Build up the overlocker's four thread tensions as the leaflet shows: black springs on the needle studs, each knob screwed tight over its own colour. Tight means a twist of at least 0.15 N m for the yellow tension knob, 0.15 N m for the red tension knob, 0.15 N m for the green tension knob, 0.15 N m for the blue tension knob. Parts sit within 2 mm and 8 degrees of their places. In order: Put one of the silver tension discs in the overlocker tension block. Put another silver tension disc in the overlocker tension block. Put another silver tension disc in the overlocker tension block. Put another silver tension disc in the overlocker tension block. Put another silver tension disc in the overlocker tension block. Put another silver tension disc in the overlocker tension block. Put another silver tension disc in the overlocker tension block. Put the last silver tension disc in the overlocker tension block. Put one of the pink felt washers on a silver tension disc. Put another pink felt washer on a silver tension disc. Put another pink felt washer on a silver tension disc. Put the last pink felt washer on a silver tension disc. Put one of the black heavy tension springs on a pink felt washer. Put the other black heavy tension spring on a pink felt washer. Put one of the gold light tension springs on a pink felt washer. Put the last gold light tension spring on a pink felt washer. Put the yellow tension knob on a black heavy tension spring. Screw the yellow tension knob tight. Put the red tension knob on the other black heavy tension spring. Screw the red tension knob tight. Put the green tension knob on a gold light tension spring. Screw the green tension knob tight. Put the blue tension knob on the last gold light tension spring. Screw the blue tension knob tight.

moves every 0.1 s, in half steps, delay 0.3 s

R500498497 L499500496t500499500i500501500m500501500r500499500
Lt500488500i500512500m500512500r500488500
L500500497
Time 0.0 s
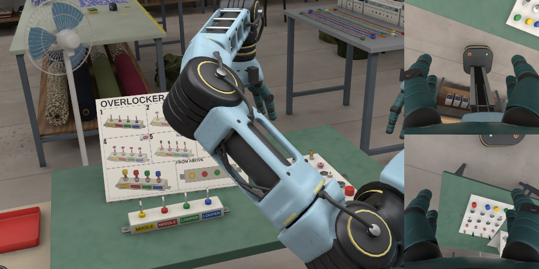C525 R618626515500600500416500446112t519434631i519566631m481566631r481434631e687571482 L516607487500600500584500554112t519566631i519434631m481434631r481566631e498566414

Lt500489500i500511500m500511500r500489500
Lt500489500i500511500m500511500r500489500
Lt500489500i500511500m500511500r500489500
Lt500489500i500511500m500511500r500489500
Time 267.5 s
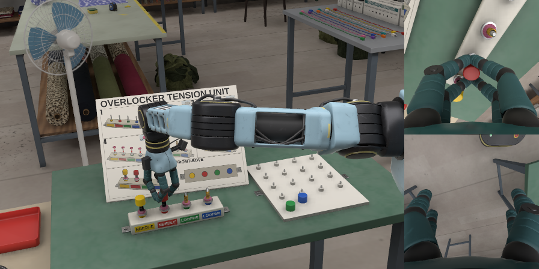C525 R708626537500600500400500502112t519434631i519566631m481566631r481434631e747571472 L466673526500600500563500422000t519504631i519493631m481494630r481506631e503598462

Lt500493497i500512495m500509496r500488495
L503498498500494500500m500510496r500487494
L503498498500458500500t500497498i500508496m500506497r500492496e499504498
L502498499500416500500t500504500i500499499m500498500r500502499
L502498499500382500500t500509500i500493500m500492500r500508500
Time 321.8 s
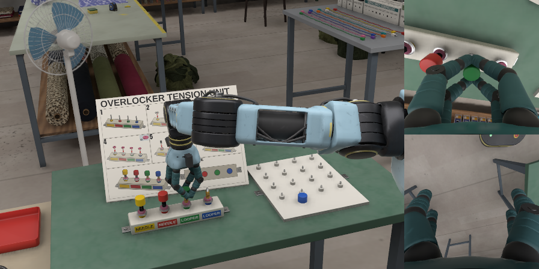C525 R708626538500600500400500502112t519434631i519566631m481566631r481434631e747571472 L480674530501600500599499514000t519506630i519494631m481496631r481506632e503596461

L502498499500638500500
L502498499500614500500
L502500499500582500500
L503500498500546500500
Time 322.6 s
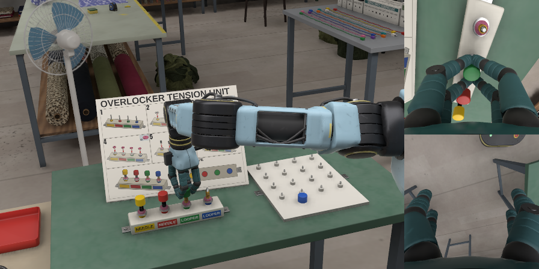C525 R708626538500600500400500502112t519434631i519566631m481566631r481434631e747571472 L480674530500600500545500411000t519506630i519494631m481496631r481506632e503596461

L502498496500498500500t500493497
L502498496500482500500t500498498i500506496m500506496r500491495
L502496499500462500500t500509500i500493499m500492499r500506498
L502494499500428500500t500516501i500483500m500482500r500516499e500502497
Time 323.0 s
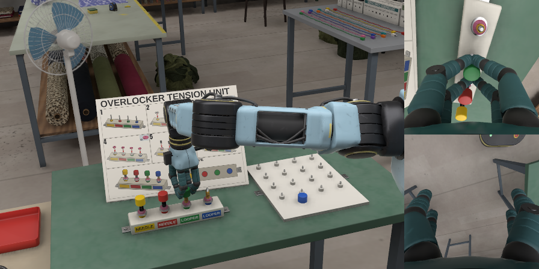C525 R708626538500600500400500502112t519434631i519566631m481566631r481434631e747571472 L480674530500600500544500410000t519506631i519494631m481496631r481506632e503596461

L502492499500398500500t500516501i500483501m500482501r500517500
L502492496500380500500m500487501r500513500
L500494497500374500500m500494500
L500496497500372500500
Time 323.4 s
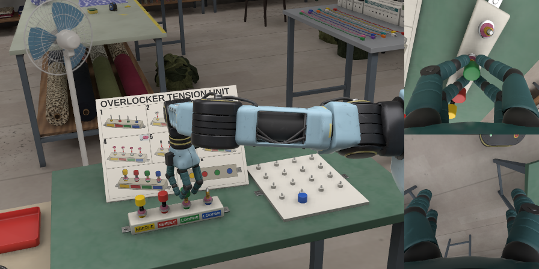C525 R708626537500600500400500502112t519434631i519566631m481566631r481434631e747571472 L480673530500600500580500440024t519521631i519481631m481480631r481520632e503596461

L502496499500372500500e500500497
L502498499500372500500
L502498499500372500500
L500498497500372500500
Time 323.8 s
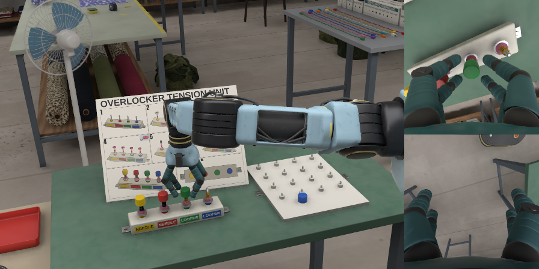C525 R708626538500600500400500502112t519434631i519566631m481566631r481434631e747571472 L480673530500600500599500515030t519524631i519477631m481477631r481524631e503596461

L500498497500372500500
L502498499500372500500
L502498499500370500500e500500500
L502498499500372500500
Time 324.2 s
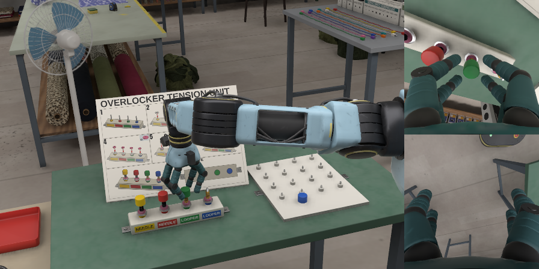C525 R708626538500600500400500502112t519434631i519566631m481566631r481434631e747571472 L480673530501600500567499574030t519524631i519477631m481477631r481524631e503595461

L503500498500372500500
L506498501500372500500
L511498505500372500500
L510500510500372500500e497510509
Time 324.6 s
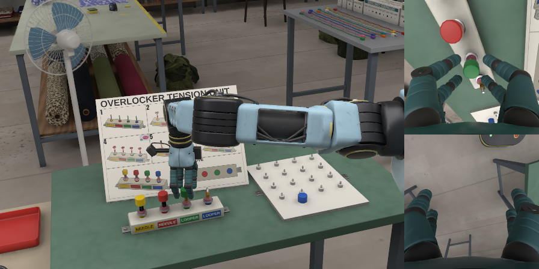C525 R708626538500600500400500502112t519434631i519566631m481566631r481434631e747571472 L480673530500600501495499600030t519524631i519477631m481477631r481524631e503595461

L509502516500376500500
L505504518499394498500
L504504517499418498500t500495500i500506500m500505500r500495500
L502502510500450500500
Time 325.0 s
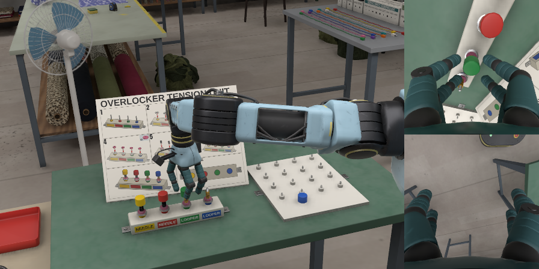C525 R708626537500600500400500502112t519434631i519566631m481566631r481434631e747571472 L482673533500600501420500560030t519524631i519477631m481477631r481524631e503595462

L501500504t500495500i500506500m500505500r500495500
Lt500495500i500506500m500505500r500495500
Lt500500499i500501500m500505500r500495500
Li500501499m500505500r500495500
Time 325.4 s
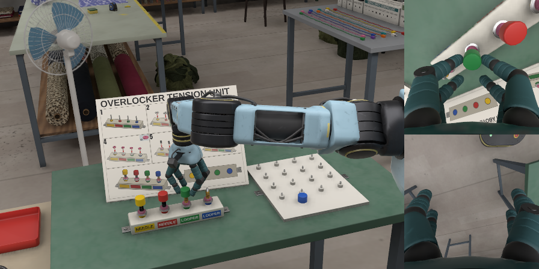C525 R708626538500600500400500502112t519434631i519566631m481566631r481434631e747571472 L482674535500600500406500535022t519520631i519481632m481481631r481519631e502597464

Lm500505500r500495500
Lm500505500r500495500
Lt500501500m500505500r500495500
Lm500505500r500495500
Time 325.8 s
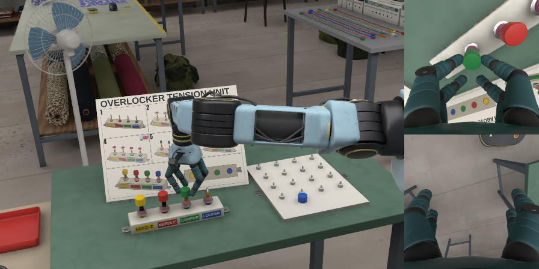C525 R708626538500600500400500502112t519434631i519566631m481566631r481434631e747571472 L482674535500600500406500534023t519520631i519481632m481487631r481513631e502597464

Lm500505500r500495500
Lm500505500r500495500
Lt500497500i500507498m500506498r500495498
Lt500488496i500520492m500517490r500483490
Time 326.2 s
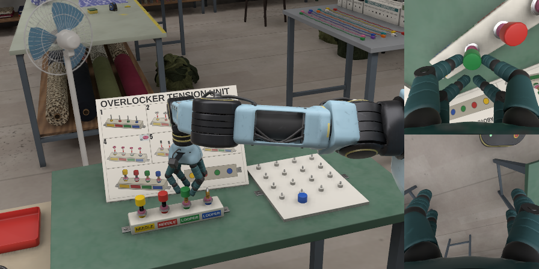C525 R708626537500600500400500502112t519434631i519566631m481566631r481434631e747571472 L482674535500600500406500534024t519521631i519481631m481492631r481508631e502597464

Lt500481492i500531484m500527482r500473482
hold
Lt500482493i500530484m500526483r500474483
Lt500488496i500522490m500519489r500481489
Lt500492498i500517494m500514493r500486493
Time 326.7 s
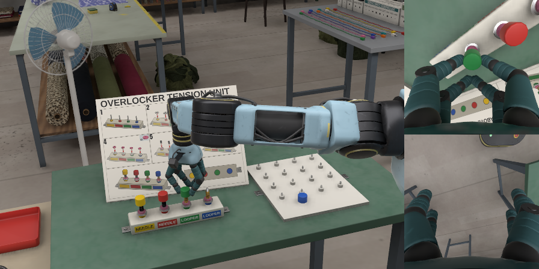C525 R708626538500600500400500502112t519434631i519566631m481566631r481434631e747571472 L482674535500600500406500535018t519518630i519483631m481495630r481505630e502597464

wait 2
L505498497500530500500i500517493
L510498493500560500500
L511498492500580500500
L512498489500586500500t500490497i500519492m500516492r500484492
L511498488500586500500t500488495i500522490m500519489r500481489
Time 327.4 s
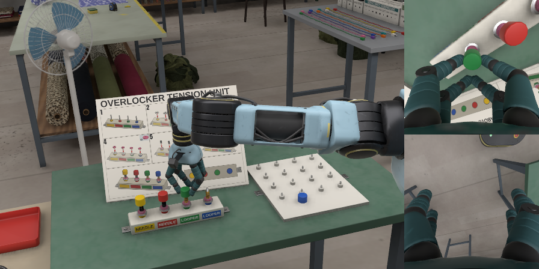C525 R708626538500600500400500502112t519434631i519566631m481566631r481434631e747571472 L483674534500600500412500548019t519518630i519483631m481495630r481506630e503597464

L508498487500588500500t500486495i500526488m500522487r500478487
L507498485501588502500t500491497i500517493m500514493r500486493
L507498485501588502500t499489496i500521491m500517490r500483490
L504498485500586500500t499487495i500524489m500520488r500480488e501502487
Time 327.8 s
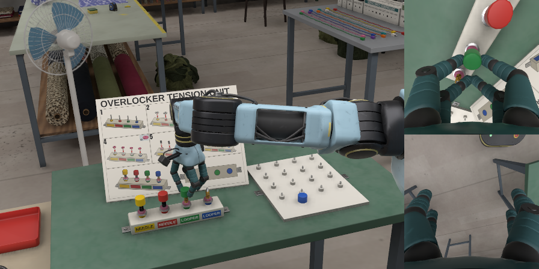C525 R708626538500600500400500502112t519434631i519566631m481566631r481434631e747571472 L484674533501600500449500586018t519518630i519483631m481495630r481505630e503595462

L501498484500586500500t499488496i500522490m500519489r500481490e501504487
L500498486500586500500t500492497i500517493m500514493r500486493e502498489
L500498486500586500500t500491497i500519492m500516492r500485492e503492491
L498498487500574500500t500488496i500522490m500519489r500481489e503492491
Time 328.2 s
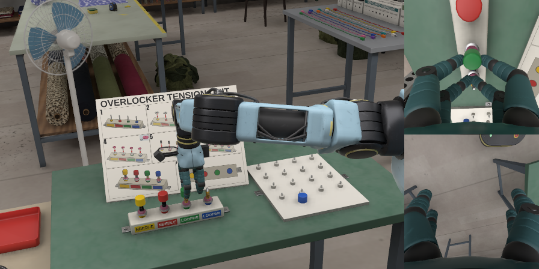C525 R708626537500600500400500502112t519434631i519566631m481566631r481434631e747571472 L485674530500600500499500600018t519518630i519483631m481495630r481505630e503595460

L498498490500560500500t500486495i500526488m500522487r500478487e501498492
L497498492500550500500t500484493i500528485m500525484r500475484
L497498492500548500500t499481492i500531483m500528481r500473482
L497498492501546502500t499480491i500534480m500530478r500470479
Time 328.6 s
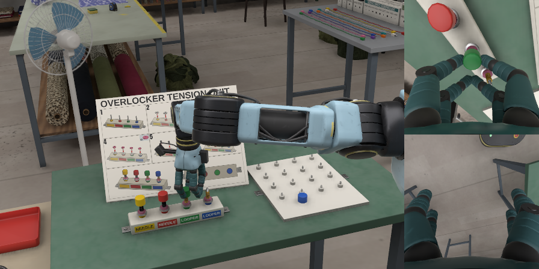C525 R708626537500600500400500502112t519434631i519566631m481566631r481434631e747571472 L484674528500600500541500591018t519518630i519483631m481495630r481505630e504594458

L497498492501546502500
L498498494500546500500
L497498495500546500500
L497498495502546499500
